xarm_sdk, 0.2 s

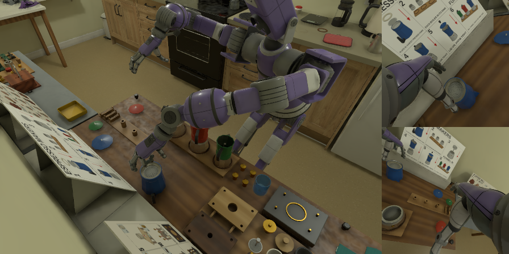R 461 -340 302, 0 0 -100, 100 0 0, 96, tips 15 -37 106, 21 130 107, 4 130 108, -13 130 104. L 682 6 157, -1 -1 -100, -99 16 1, 96, tips 15 10 124, 23 -103 125, 6 -103 125, -10 -40 66. Base. Camera 865 512 832, -42 -58 -70, -81 59 0
right.set_servo_cartesian([460.6, -339.6, 302.0, 179.9, 0.0, 89.9])
right.set_gripper_position(850)
right.move_thumb(15.3, -36.5, 106.3)
right.move_index(20.9, 129.7, 107.1)
right.move_middle(3.8, 130.5, 108.2)
right.move_ring(-12.7, 130.4, 104.4)
left.set_servo_cartesian([682.4, 6.3, 156.5, 179.6, -0.6, -99.5])
left.set_gripper_position(850)
left.move_thumb(14.8, 9.8, 123.7)
left.move_index(23.2, -103.1, 125.0)
left.move_middle(6.3, -103.2, 125.4)
left.move_ring(-10.2, -40.5, 66.0)
base.move(0.0, 0.0, 0.0)

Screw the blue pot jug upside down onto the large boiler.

right.set_servo_cartesian([460.4, -339.6, 302.6, 179.8, 0.0, 89.9])
right.move_thumb(15.2, -36.7, 106.2)
right.move_index(20.8, 129.9, 106.6)
right.move_middle(3.7, 130.6, 108.2)
right.move_ring(-12.7, 130.6, 104.2)
left.set_servo_cartesian([684.6, 5.5, 156.3, 180.2, -0.2, -97.9])
left.move_thumb(14.7, 9.7, 124.0)
left.move_middle(6.2, -103.2, 125.3)
left.move_ring(-10.3, -40.6, 65.5)
base.move(-0.1, -0.2, 0.0)
